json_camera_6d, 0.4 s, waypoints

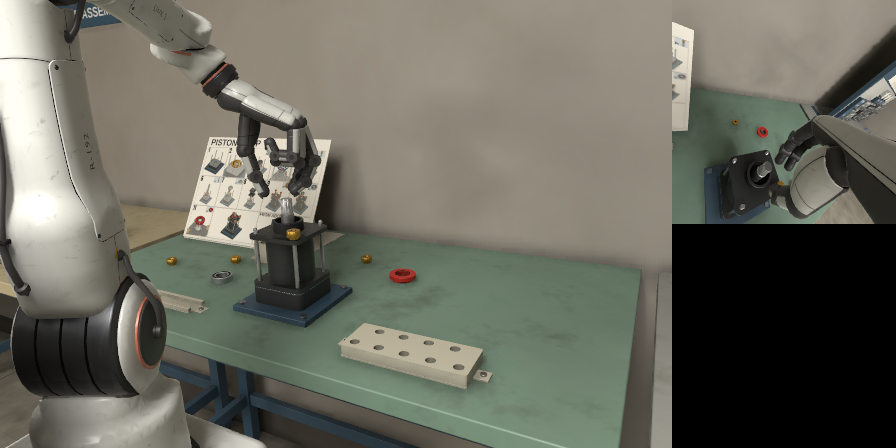R -103 -70 948, 6 96 28, 98 -12 19, 34, tips 21 39 177, 34 94 178, 9 94 178, -14 57 94, -30 55 85. Base. Camera 432, -5 -96 -28
{"arm": {"position": [-0.103, -0.070, 0.948], "rotation": [-0.210, -0.261, 0.942, 0.976, -0.116, 0.186], "gripper": 0.034, "thumb": [0.021, 0.039, 0.177], "index": [0.034, 0.094, 0.178], "middle": [0.009, 0.094, 0.178], "ring": [-0.014, 0.057, 0.094], "little": [-0.030, 0.055, 0.085]}, "base": [0.000, 0.000, 0.000]}

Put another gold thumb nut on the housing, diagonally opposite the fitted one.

{"arm": {"position": [-0.165, -0.100, 1.049], "rotation": [-0.649, -0.177, 0.740, 0.758, -0.226, 0.612], "gripper": 0.034, "thumb": [0.021, 0.039, 0.177], "index": [0.034, 0.094, 0.178], "middle": [0.009, 0.095, 0.178], "ring": [-0.014, 0.057, 0.094], "little": [-0.030, 0.055, 0.085]}, "base": [0.000, 0.000, 0.000]}
